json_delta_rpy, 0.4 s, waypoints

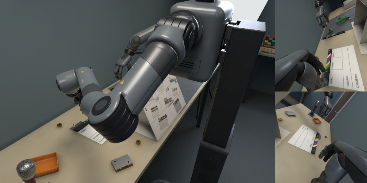R 501 -196 178, 0 0 -100, 27 96 0, 59, tips 17 8 123, 27 82 125, 6 84 125, -13 41 67. L 454 216 184, -2 -4 -100, -54 84 -2, 16, tips 17 -31 124, 25 -63 125, 6 -63 125, -13 -40 67. Base. Camera -114 779 711, 41 -77 -49, -87 -49 4

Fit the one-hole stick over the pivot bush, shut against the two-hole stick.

{"right": {"position": {"x": 17.5, "y": -49.8, "z": -88.9}, "rotation": {"roll": -0.1, "pitch": 0.0, "yaw": 11.3}, "grip": 0.47, "thumb": {"thumb_x": 0.0, "thumb_y": 8.0, "thumb_z": 0.2}, "index": {"index_x": -0.1, "index_y": -5.5, "index_z": 0.0}, "middle": {"middle_x": 0.0, "middle_y": -6.7, "middle_z": 0.0}, "ring": {"ring_x": 0.1, "ring_y": 0.0, "ring_z": -0.1}}, "left": {"position": {"x": -133.3, "y": 26.1, "z": -60.9}, "rotation": {"roll": 1.0, "pitch": -0.5, "yaw": 19.3}, "thumb": {"thumb_x": -0.7, "thumb_y": 0.0, "thumb_z": 0.0}, "index": {"index_x": -0.5, "index_y": -0.3, "index_z": 0.0}, "middle": {"middle_x": 0.0, "middle_y": -0.1, "middle_z": 0.0}, "ring": {"ring_x": 0.0, "ring_y": 0.1, "ring_z": 0.0}}, "base": {"forward": -0.1, "left": 0.0, "turn_left": 0.0}}
